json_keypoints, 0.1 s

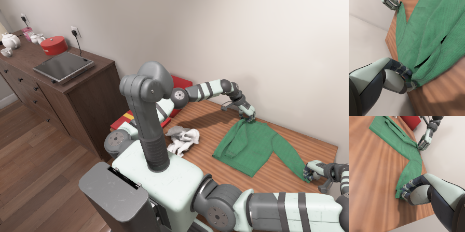R 459 -395 13, 2 3 -100, 61 79 4, 0, tips 14 40 101, 19 48 106, 4 46 105, -10 40 103. L 638 -47 27, 22 13 -97, -7 99 12, 20, tips 12 -23 105, 17 -55 105, 3 -54 106, -11 -54 102. Base. Camera -204 -329 863, 54 50 -67, 59 -80 -11
{"right": {"points": [456.2, -399.5, 133.3, 452.5, -403.2, 13.0, 464.8, -387.4, 13.8], "thumb": [13.8, 40.3, 101.2], "index": [19.3, 48.3, 106.1], "middle": [3.9, 46.3, 105.2], "ring": [-10.4, 40.0, 102.5]}, "left": {"points": [611.8, -62.7, 142.9, 636.9, -27.6, 29.2, 639.6, -67.0, 24.6], "thumb": [12.5, -22.5, 104.6], "index": [17.3, -55.1, 105.2], "middle": [3.0, -54.4, 105.6], "ring": [-10.8, -54.4, 102.2]}, "base": [0.0, 0.0, 0.000]}

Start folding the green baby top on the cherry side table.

{"right": {"points": [455.9, -399.6, 131.0, 451.8, -403.4, 10.8, 464.1, -387.7, 11.5], "thumb": [16.5, 60.1, 90.1], "index": [16.1, 28.5, 97.0], "middle": [4.2, 37.7, 100.8], "ring": [-10.4, 39.9, 102.5]}, "left": {"points": [612.1, -62.7, 142.8, 637.3, -28.7, 29.0, 639.8, -66.0, 24.6], "thumb": [12.9, -23.7, 105.0], "index": [17.7, -54.0, 105.7], "middle": [3.0, -54.3, 105.7], "ring": [-11.3, -54.6, 102.2]}, "base": [-0.1, 0.0, 0.000]}
